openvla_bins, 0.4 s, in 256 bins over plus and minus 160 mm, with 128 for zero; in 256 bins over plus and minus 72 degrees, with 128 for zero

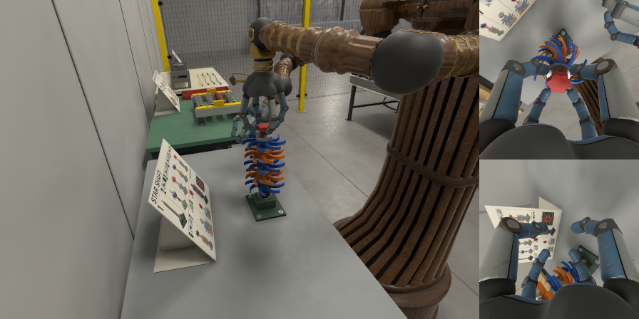R 11 -85 1141, -61 79 11, 77 62 -18, 69, tips 0 -44 179, 45 0 179, 0 45 178, -45 0 178. L 82 -116 884, 6 88 48, -32 -44 84, 62, tips 0 41 178, 41 0 178, 0 -41 178, -41 -1 178. Base. Camera 669, -6 -88 -48

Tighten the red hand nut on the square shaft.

128 128 128 128 128 128 91 128 128 128 128 128 128 128 128 128 128 128 128 128 128 127 128 128 128 73 128 125 128 125 128 128 128 131 128 132 129 128 128 128 128
